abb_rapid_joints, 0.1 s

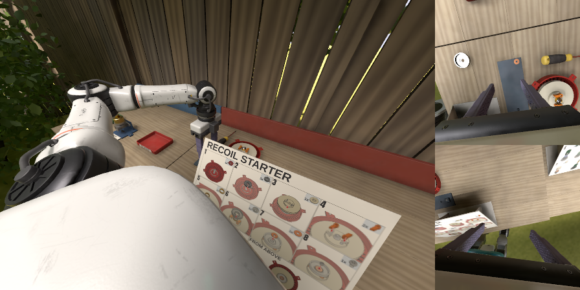R joints 138 29 -108 89 -49 99 -123, 418 -138 364, 0 0 -100, 0 -100 0, 128. L joints 112 89 -114 108 -91 89 128, 362 474 95, -1 1 -100, 95 32 -1, 74. Torso joints 378. Base. Head 54 39. Camera 120 69 518, 45 63 -63, 81 -59 0
T_ROB_R: MoveAbsJ [137.5,29.3,-107.6,89.2,-49.4,98.5,-123.5], vmax, fine, tool0;
T_ROB_R: g_MoveTo 128.0;
T_ROB_L: MoveAbsJ [111.7,89.1,-113.5,108.3,-90.6,89.0,128.0], vmax, fine, tool0;
T_ROB_L: g_MoveTo 74.4;
Set_torso [378.0];
Set_base [0.0,0.0,0.0];
Set_head [54.1,39.2];

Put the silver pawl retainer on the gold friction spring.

T_ROB_R: MoveAbsJ [137.6,29.3,-107.6,89.3,-49.5,98.5,-123.4], vmax, fine, tool0;
T_ROB_L: MoveAbsJ [112.7,99.3,-112.0,115.6,-93.2,93.2,125.8], vmax, fine, tool0;
Set_base [-0.2,0.0,0.0];
